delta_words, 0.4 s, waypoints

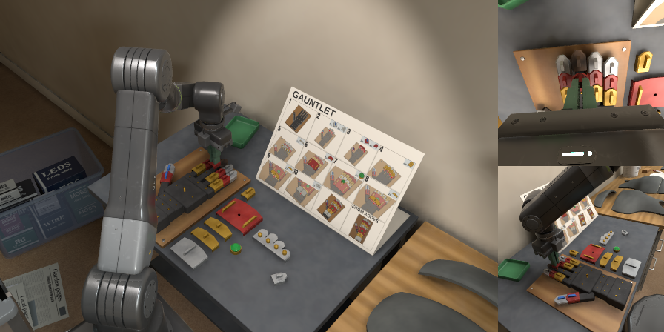R -106 995 1086, 0 100 0, 73 0 -69, 5. Base. Camera 1057, 0 69 73, 100 0 0

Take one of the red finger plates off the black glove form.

R right 48 up 25 near 42 tipaway 0 close 5 B500500500
